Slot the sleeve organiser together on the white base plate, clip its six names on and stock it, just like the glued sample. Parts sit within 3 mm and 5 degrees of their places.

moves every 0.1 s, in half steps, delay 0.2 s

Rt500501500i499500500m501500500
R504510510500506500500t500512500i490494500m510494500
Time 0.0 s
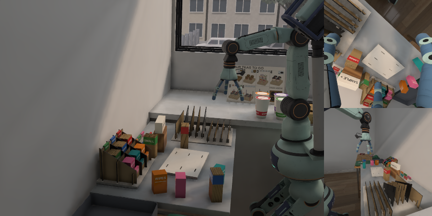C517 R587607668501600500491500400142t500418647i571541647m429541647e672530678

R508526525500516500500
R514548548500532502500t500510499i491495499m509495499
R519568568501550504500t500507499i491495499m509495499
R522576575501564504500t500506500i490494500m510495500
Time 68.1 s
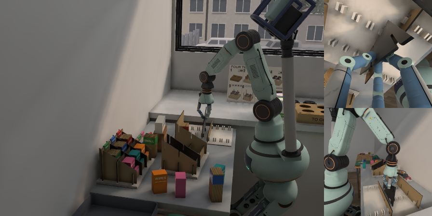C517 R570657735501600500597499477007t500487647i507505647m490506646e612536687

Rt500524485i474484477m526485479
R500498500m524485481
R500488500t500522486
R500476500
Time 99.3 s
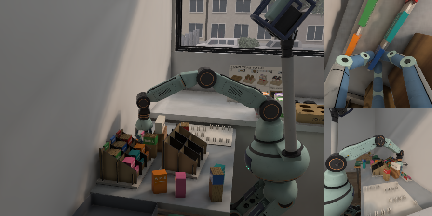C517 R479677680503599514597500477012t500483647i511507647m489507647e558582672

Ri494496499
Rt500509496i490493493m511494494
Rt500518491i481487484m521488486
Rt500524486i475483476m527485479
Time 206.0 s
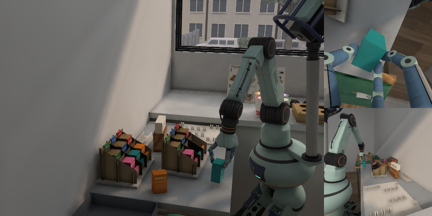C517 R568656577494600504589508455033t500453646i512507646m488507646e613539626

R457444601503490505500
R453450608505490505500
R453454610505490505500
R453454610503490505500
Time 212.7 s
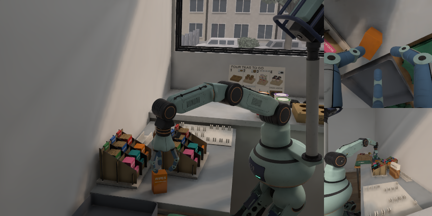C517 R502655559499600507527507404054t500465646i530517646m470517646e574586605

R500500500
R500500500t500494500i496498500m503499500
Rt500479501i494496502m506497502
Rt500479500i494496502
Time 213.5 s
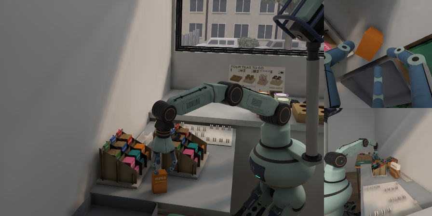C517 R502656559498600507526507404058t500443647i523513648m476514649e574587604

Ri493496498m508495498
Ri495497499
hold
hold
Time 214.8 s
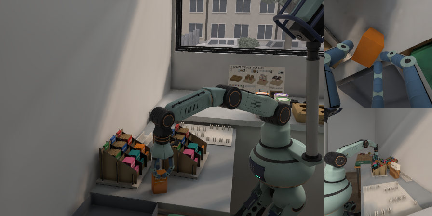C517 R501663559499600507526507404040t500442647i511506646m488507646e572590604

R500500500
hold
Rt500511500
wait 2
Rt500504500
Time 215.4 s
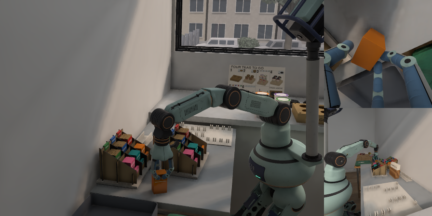C517 R501664559499600507526507404039t500444647i511507646m488507646e572590604

Rt500506499i501500500
Rt500507500m501500501
Rt500508499i502499501m501499501
Rt500508499
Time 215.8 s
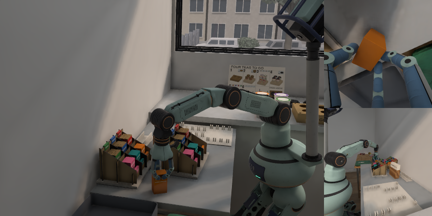C517 R501664559499600507526507404034t500452647i512508647m488507646e572590604

Ri501496500m500496499
Rt500505499i500494499m500494498
hold
hold
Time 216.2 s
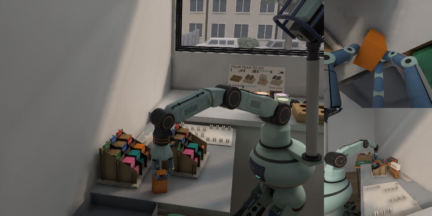C517 R501664559499600507526507404034t500454646i513508648m489508648e572590604

hold
R500488500
R500472500
R502436500500494500500
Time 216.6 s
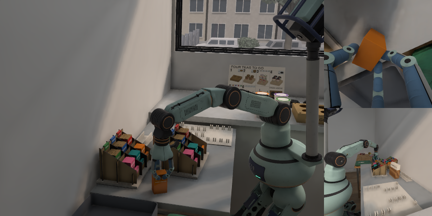C517 R501664559499600507526507404034t500453646i513507647m488507647e572590604

R503402503500486502500
R510378512500480502500
R517376526502476502500
R530396550502474502500
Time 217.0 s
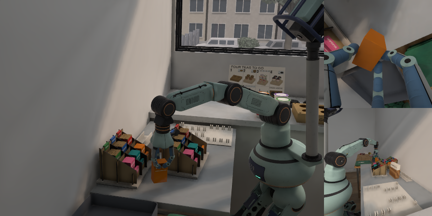C517 R501648560498600507532507406034t500453646i513507647m488507647e574586605

R544424571502472500500
R555452586502472500500
R561474596502472502500
R567490605503468503500
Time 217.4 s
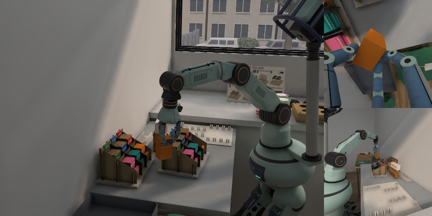C517 R507629569495600507548508413034t500453646i513507647m488507647e582566614

R571496612504466501500
R574496617506466501500
R574496617506464501500
R575496615506466501500
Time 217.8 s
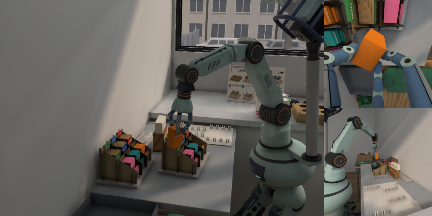C517 R521625592491599506567510427034t500453646i513507647m488507647e600544630

R574496617506466501500
R572496617506468501500
R572498619506470501500
R568508609506476501500
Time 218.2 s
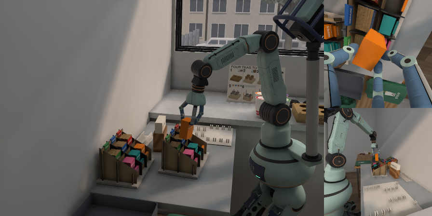C517 R539624620487599506585514450034t500453646i513507647m488507647e621533644

R562522598506478501500
R541538564504484499500
R518544529504490499500
R503530507
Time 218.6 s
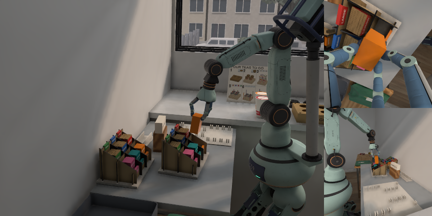C517 R553627642484599506593517466034t500453646i513507647m488507647e640530650

R500512502
hold
hold
R496504499500502498500
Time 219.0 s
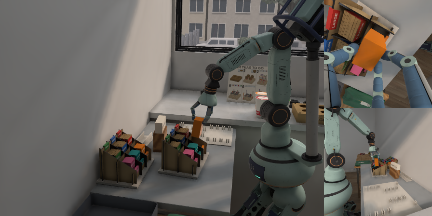C517 R554633644485599507594517469034t500453646i513507647m488507647e640530650

R492514500
R494530501499502496500
R498548502
R500564500
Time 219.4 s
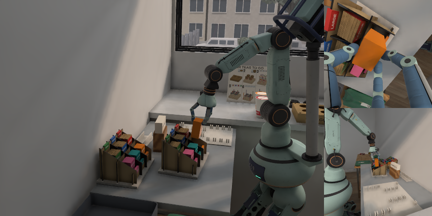C517 R553635645486599507594516468034t500453646i513507647m488507647e638530649

R502574500
R500570500
R500564500
R500546500
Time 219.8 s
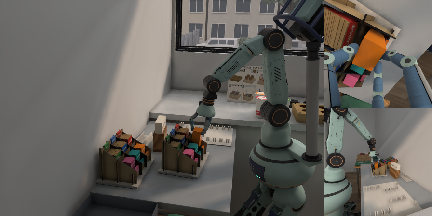C517 R553649645487599506594514468034t500453646i513507647m488507647e629531648

R502530500
R502516500
hold
hold
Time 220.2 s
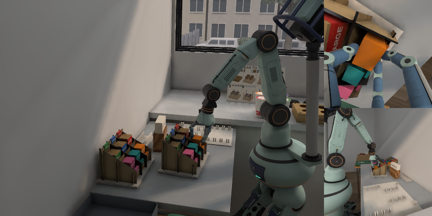C517 R553658645487599506594514468034t500453646i513507647m488507647e621533647

hold
R500504500
R500510498
R500514498
R500512500
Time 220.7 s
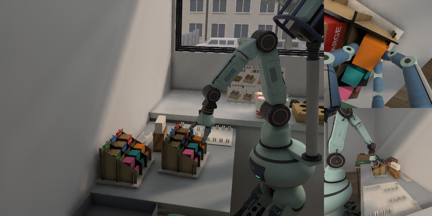C517 R553659645487599506594514468034t500453646i513507647m488507647e621533647

hold
hold
R502502500t500501500i499500499m500501500
Rt500501500i499500500m500501500
R502502498t500499500i501500500m499500500
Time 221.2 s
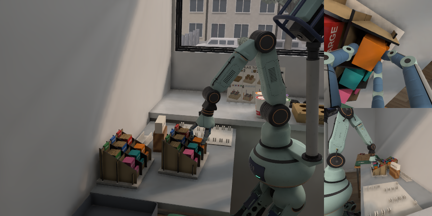C517 R553661645487599506594515468034t500452646i512506647m488507647e619534647

R504494499t500497500i504501500m497501500
R502456498t500496500i505502500m496501500
R502422500
R502440500t500501500i508505500m492504500
R500478500t500504500i515509500m484509500
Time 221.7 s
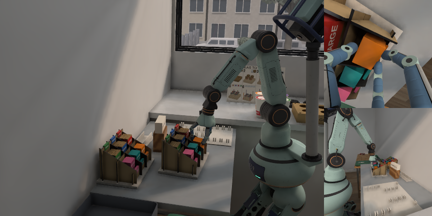C517 R553657644487599506594514468039t500449646i515508647m486508647e622533647

Rt500507500i513508500
Rt500509500
Rt500509500
Rt500510500
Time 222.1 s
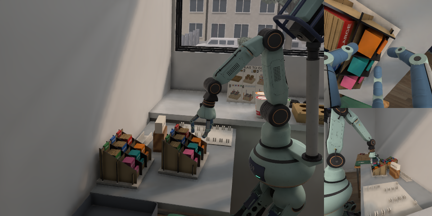C517 R554650644487599506594514468057t500452646i527515647m474515647e628531648

hold
R500490500
R500470500
R510446500499500496500
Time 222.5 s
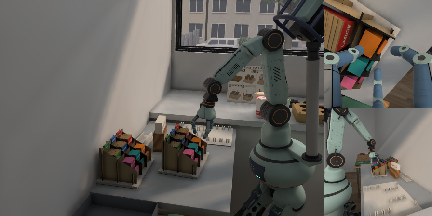C517 R554650644487599506594514468055t500463647i531517647m469517647e628531648

R526428502496500491500
R542418505493500486500
R552420505491500484500
R546432504493500486500
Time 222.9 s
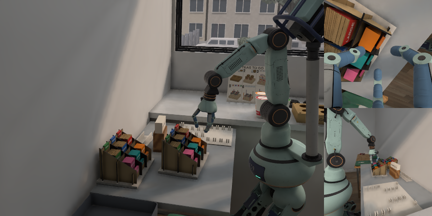C517 R555641644489599506594512468054t500465646i531517647m469517647e636530649

R534452502496500489500
R518474500
R508490502
hold
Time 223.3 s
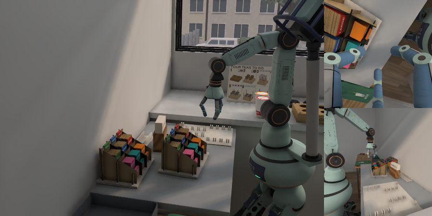C517 R565625645498600500594502467054t500465646i531517647m469517647e648530649

hold
hold
hold
hold
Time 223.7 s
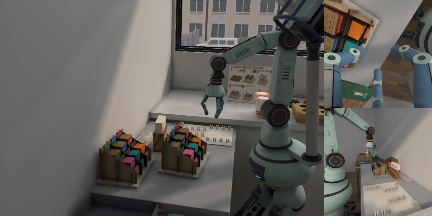C517 R567623645500600500594500467054t500465646i531517647m469517647e649530649

hold
hold
hold
hold
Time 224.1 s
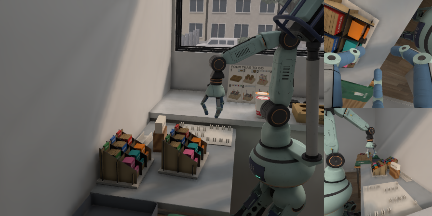C517 R567623645500600500594500467054t500465646i531517647m469517647e648530649

hold
hold
hold
hold
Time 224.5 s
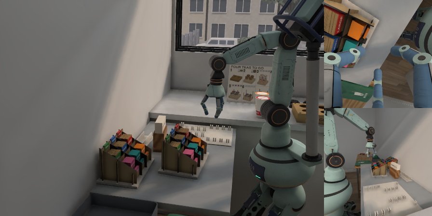C517 R567623645500600500594500467054t500465646i531517647m469517647e648530649

done
